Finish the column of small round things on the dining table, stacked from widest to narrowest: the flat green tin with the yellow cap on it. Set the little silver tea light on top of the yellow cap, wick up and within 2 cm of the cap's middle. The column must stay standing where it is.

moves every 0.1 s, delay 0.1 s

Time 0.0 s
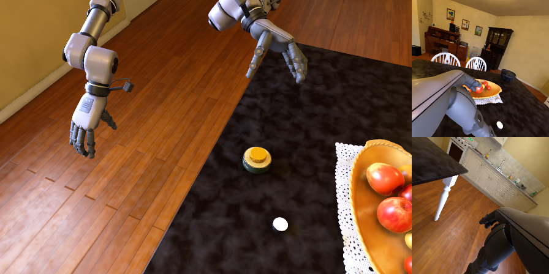C548 R424659390500600500457500410096t515488623i526605624m505606625r484606622l460602603e428581489 L540602389490564424402506518096t515512623i526395624m505394625r484394622l460398603e551602501

hold
Lm500502500
Lm500519499r501511501l500502501
Lm500544485r504542494l505524507
Lm500554462r505562467l511553495
Li500501500m500539457r503549448l512559467
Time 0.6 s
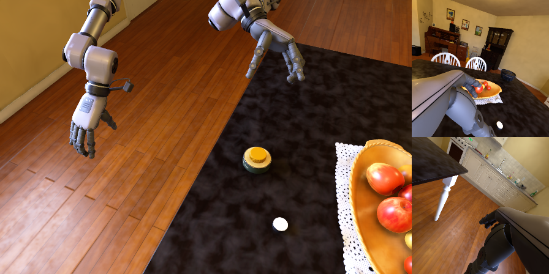C548 R424659390500600500457500410096t515488623i526605624m505606625r484606622l460602603e428581489 L540602389490564424402506518085t515512623i526395624m505429616r487425619l464414609e551602501

Lm500516470r501520459l507536454
Lr500504481l501509467
Li500499500m500501494r500501493l499498486
Lm500500496r500500494l500499494
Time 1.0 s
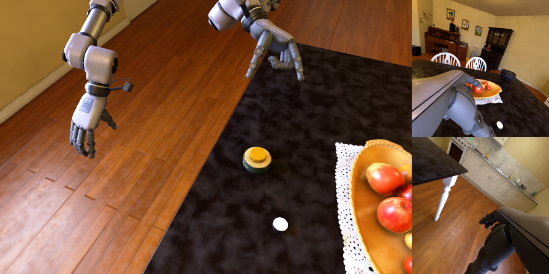C548 R424659390500600500457500410096t515488623i526605624m505606625r484606622l460602603e428581489 L540602389490564424402506518071t515512623i526396624m505456578r489461571l473463564e551602500

Lm500500497r500499496 B505501500
B517503500
B532505500
B546507500
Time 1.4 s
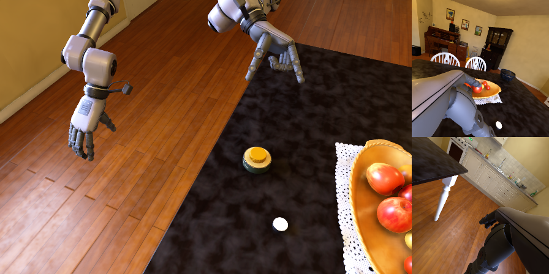C548 R423659386500600500457500410096t515488623i526605624m505606625r484606622l460602603e427581487 L539602386490564424402506518072t515512623i526395625m505456574r489460566l473462560e550602498

B554508500
B555509500
B550508499
B539507499
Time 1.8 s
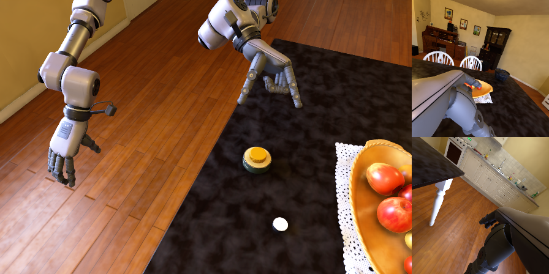C548 R416659364500600500457500410096t515488623i526605624m505606625r484606622l460602603e421581466 L533602363490564423402506518072t515512623i526395625m505456574r489460566l473462560e544602478

B524504500
hold
hold
hold
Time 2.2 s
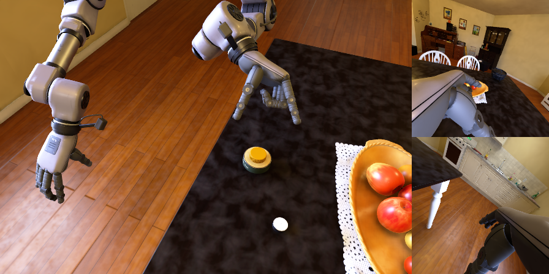C548 R414659355500600500457500410096t515488623i526605624m505606625r484606622l460602603e418581455 L530602355490564424402506518072t515512623i526395625m505456574r489460566l473462560e541602466

hold
hold
hold
L503508498t500499500i500501500
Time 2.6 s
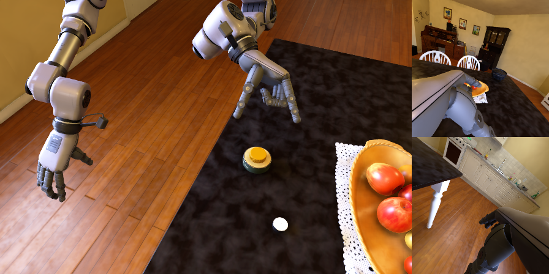C548 R414659356500600500457500410096t515488623i526605624m505606625r484606622l460602603e418581456 L530602355489564424402506518072t515512623i526395625m505456574r489460566l473462560e541602467

L506518495501500501500t500496501i500504501
L510531493503500502500t500493501i499507501
L514542490503501503500t500491501i499509501
L516548489503501503500t500490500i499510500
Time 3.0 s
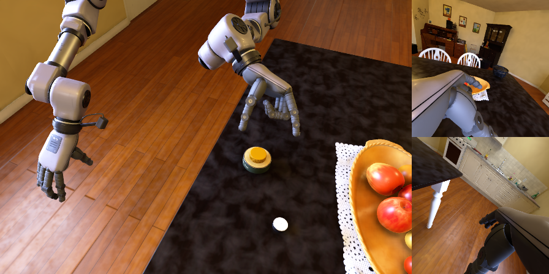C548 R414659356500600500457500410096t515488623i526605624m505606625r484606622l460602603e418581455 L533612353488565425402503518063t515506624i525401626m505456574r489460566l473462560e544601467

L517547489503501503500t500489500i499510500
L517549489504501503500t500489500i499510500
L517550489504500503500t500494500i500504500
L516548489503500503500t500495500i500504500
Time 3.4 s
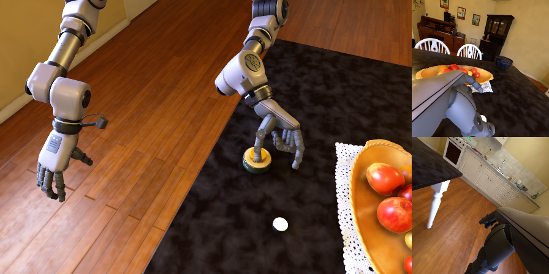C548 R414659356500600500457500410096t515488623i526605624m505606625r484606622l460602603e418581455 L540633348484568429402498520043t515493624i524414626m505456574r489460566l473462560e549599465

L516549488504501503500t500496500i500503500
L516547488504501503500t500486499i499513499m500500497r500500498l500500498
L514546487503500503500t500499500i500501500m500501500r500501500l500500499
L511542488503500502500t500503500m500500501r500500501
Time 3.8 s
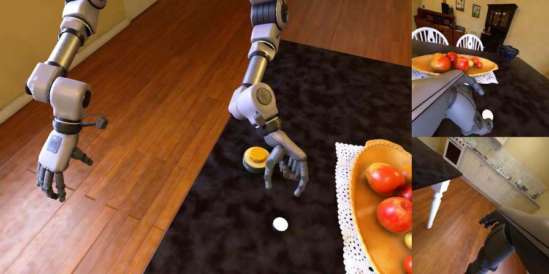C548 R414659356500600500457500410096t515488623i526605624m505606625r484606622l460602603e418581456 L547654343480571432402493520029t515484624i523423625m505456573r489460565l473462559e547599459

L508535489503501502500r500500501l500500501
L505524491
L503515494501500501500
L501507498
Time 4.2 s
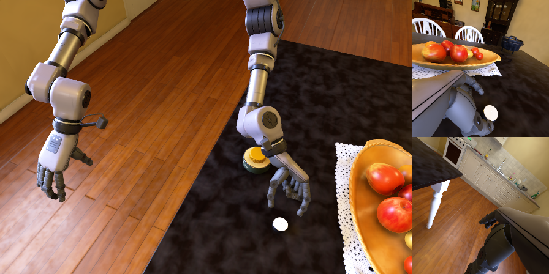C548 R414659356500600500457500410096t515488623i526605624m505606625r484606622l460602603e418581456 L550667339478572434403489521037t515489624i524418626m505456575r489460566l473462559e542600451

L501502500501500500500
hold
hold
L497505497t500498500i500501500
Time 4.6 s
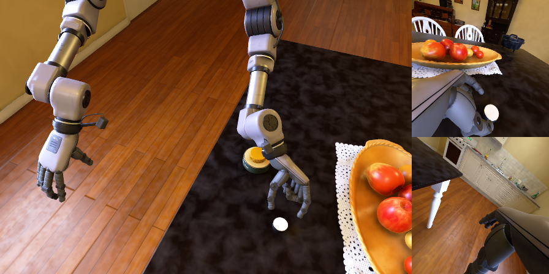C548 R414659356500600500457500410096t515488623i526605624m505606625r484606622l460602603e418581455 L550668338478573435403489521037t515489624i524418626m505456575r489460566l473462559e542600449

L495510495t500496500i500503500m500500499
L493513492t500492500i499508500m500500498r500500498l500500498
L495514491t500498500i500502500m500501500r500499500l500501500
L496512491t500497500i500503500m500500501r500500501l500500501
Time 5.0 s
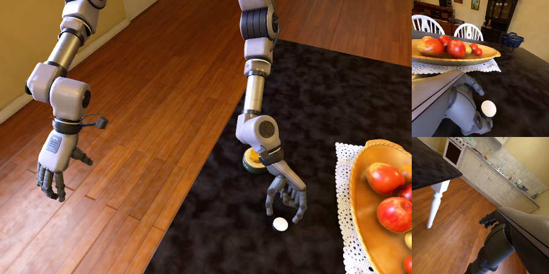C548 R414659356500600500457500410096t515488623i526605624m505606625r484606622l460602603e418581455 L549672336478573435403489521029t515484624i523423626m505456573r489460565l473462559e538600445

L497509492t500499500i500504499m500500501r500500501l500500501
L498506495t500494500i499509499m500500498r500500498l500499499
L499504497t500499500i500502500m500500499r500500499l500500499
Lt500497500i500503500m500500501r500500501l500500501
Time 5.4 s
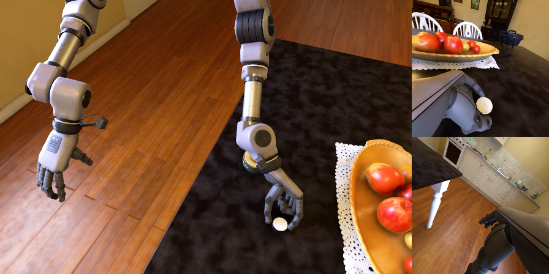C548 R414659356500600500457500410096t515488623i526605624m505606625r484606622l460602603e418581455 L547676333478573435403489521023t515481624i523429625m505457573r489460565l473462559e534599439

Lt500495500i500504500m500500501r500500501l500500501
Lt500491500
Lt499500500i500500501
L500499500t500496499i499506499m500500499r500500499l500500499
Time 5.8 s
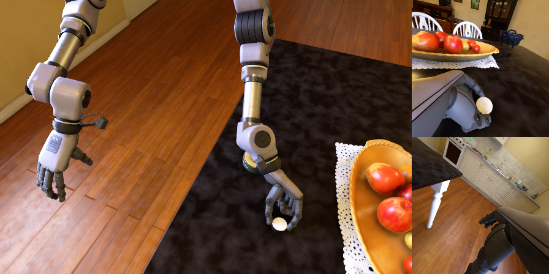C548 R414659356500600500457500410096t515488623i526605624m505606625r484606622l460602603e418581455 L547676333478573435403489521020t515478625i523429626m505457574r489460566l473462560e533599438

L500494502t501490498i499512497m500500497r500500497l500500497
L499488505500499500500t502485496i499515495
L498480515m500500497r500500497l500500498
L495474525500498500500t503483497i499515496m500500497r500500497l500500498
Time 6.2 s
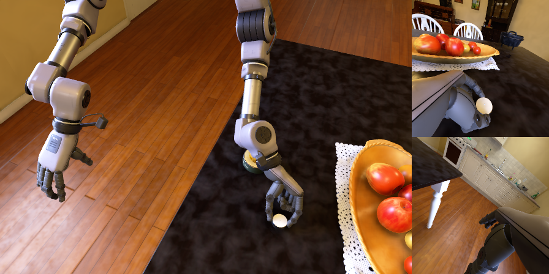C548 R414659356500600500457500410096t515488623i526605624m505606625r484606622l460602603e418581455 L547673334478573435403489520018t514477624i522432625m505457571r489460563l473462557e535599441

L493475539t503484497m500500497l500500498
L491479546500498500500m500500497r500500497l500500498
L491483552499498500500m500500497l500500498
L491488553499498500500i499516495m500500497r500499497l500499498
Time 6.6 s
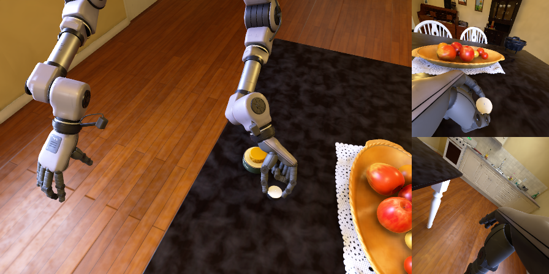C548 R414659356500600500457500410096t515488623i526605624m505606625r484606622l460602603e418581455 L544662351480573435402489517018t514477624i522431625m505456567r489460560l473462555e543601460

L490493555500498500500
L490497554500497500500m500500497r500499498l500499498
L491501548
L493504540499498500500
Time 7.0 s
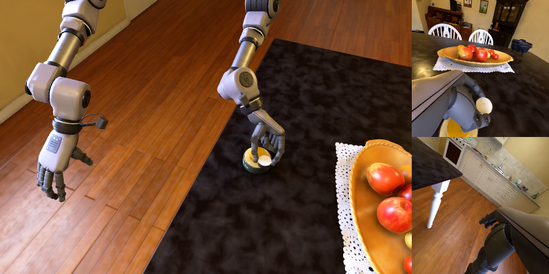C548 R414659356500600500457500410096t515488623i526605624m505606625r484606622l460602603e418581455 L540660374483573434402489514018t514477624i522432625m505456564r488459557l473461552e545600481

L495504528m500499499r500499499l500499499
L496504518
L498502508
hold
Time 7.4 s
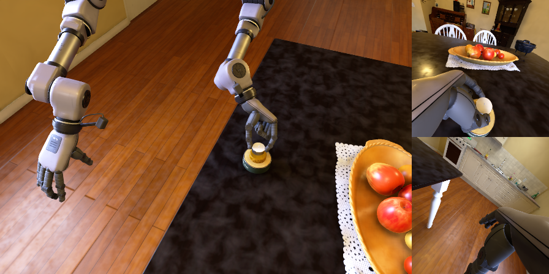C548 R414659356500600500457500410096t515488623i526605624m505606625r484606622l460602603e418581455 L538661385484572433401489512018t514477624i522432625m505456563r488458556l472460551e543598492

hold
hold
L502505499
L503509499
L503509499
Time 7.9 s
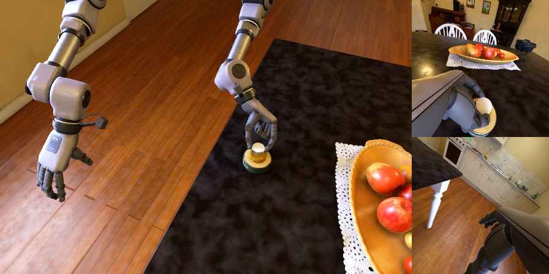C548 R414659356500600500457500410096t515488623i526605624m505606625r484606622l460602603e418581455 L539663385484572433401489512018t514477624i522432625m505455562r488458556l472460551e543598492

L501506500
hold
L500501500t504484496
hold
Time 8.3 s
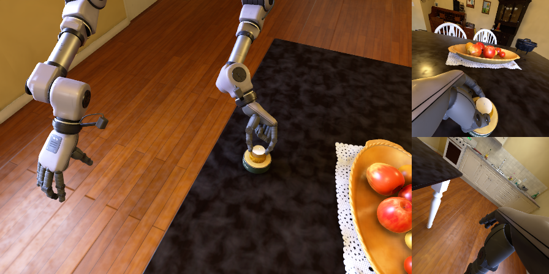C548 R414659356500600500457500410096t515488623i526605624m505606625r484606622l460602603e418581455 L539665385484572433401489512019t514477624i522432625m505455562r488458556l472460551e543598492

hold
L500501500t503488497i499512497
Lt501496499i500504499
Lt499500500i500499500
Lt499500500
Lt500501500i500499500
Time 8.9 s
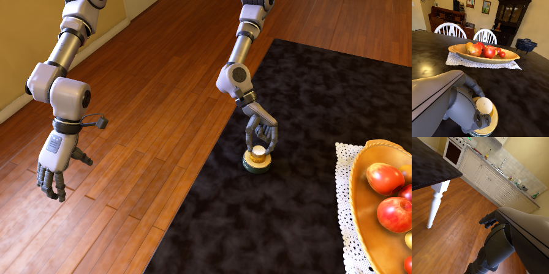C548 R414659356500600500457500410096t515488623i526605624m505606625r484606622l460602603e418581455 L539665385484572433401489512021t515479624i523430625m505455562r488458556l472460551e543598491

hold
Lt500503500i500497500
Lt500507500i501493500m500501503r500501503l500501502
L500495502t500509500i501490500m500501507r500502506l500502505
L501487505t500510500i501489500m500501509r500502506l501502505
L503476512t500510500i501489500r500501506l500501505
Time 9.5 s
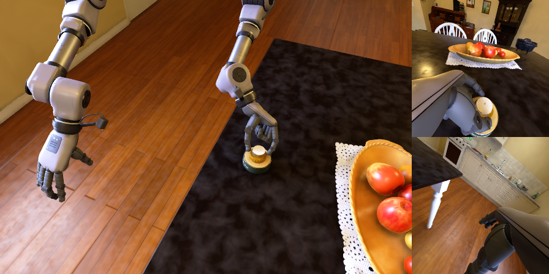C548 R414659356500600500457500410096t515488623i526605624m505606625r484606622l460602603e418581455 L539664385484572433401489512031t515486624i523423625m505457566r488459559l473461553e543598492

L505467517t500510500i501490500m500500504r500500504l500500504
L506461521m500500502r500500503
L505460522m500500502
L505467520
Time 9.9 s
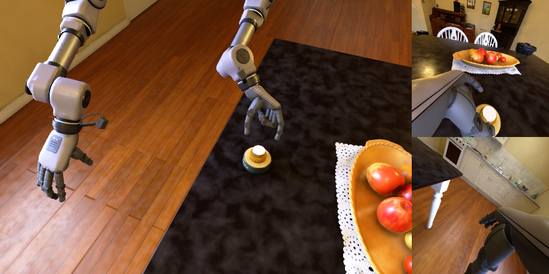C548 R414659356500600500457500410096t515488623i526605624m505606625r484606622l460602603e418581455 L541651392484573433401489512049t515497624i524410625m505457573r489460565l473462559e549593500

L503479513
L501489506
hold
L500500500
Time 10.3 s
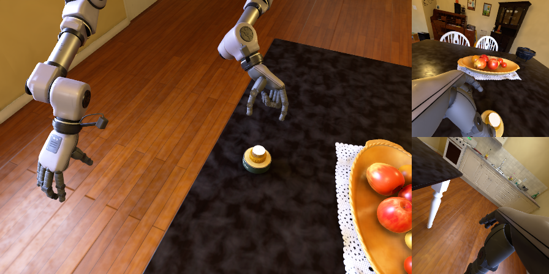C548 R414659356500600500457500410096t515488623i526605624m505606625r484606622l460602603e418581455 L542641398484573433401489512051t515499624i525409625m505457574r489460566l473462559e553587507

hold
hold
hold
hold
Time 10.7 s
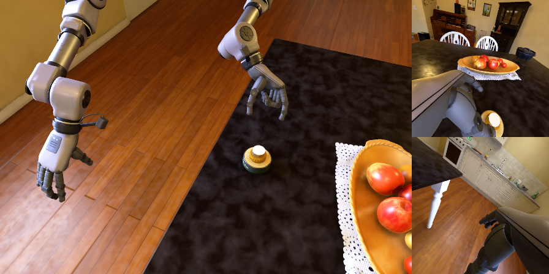C548 R414659356500600500457500410096t515488623i526605624m505606625r484606622l460602603e418581455 L542641398484572433401489512051t515499624i525409625m505457574r489460566l473462559e553587507

hold
hold
hold
hold
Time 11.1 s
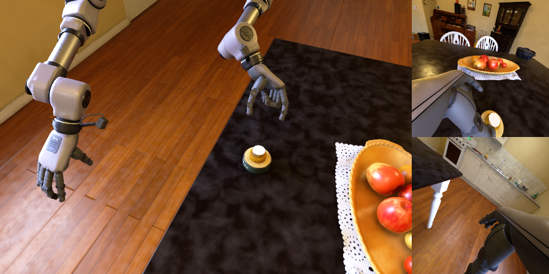C548 R414659356500600500457500410096t515488623i526605624m505606625r484606622l460602603e418581455 L542641398484572433401489512051t515499624i525409625m505457574r489460566l473462559e553587507

done
